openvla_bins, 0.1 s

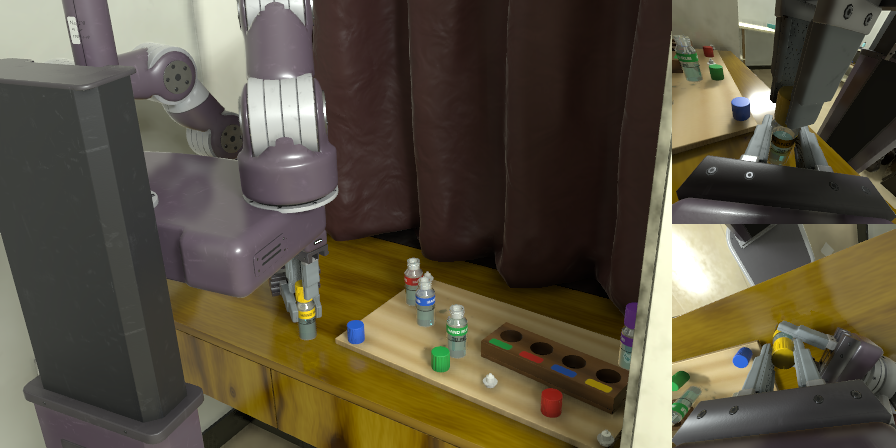R -58 115 1350, 6 91 42, -70 -26 67, 29. L -55 158 1368, 27 61 -74, -96 16 -22, 33. Base. Camera 770, -6 -91 -42

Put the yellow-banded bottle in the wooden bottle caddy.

128 128 128 131 164 144 63 128 128 128 128 128 128 74 128 128 128
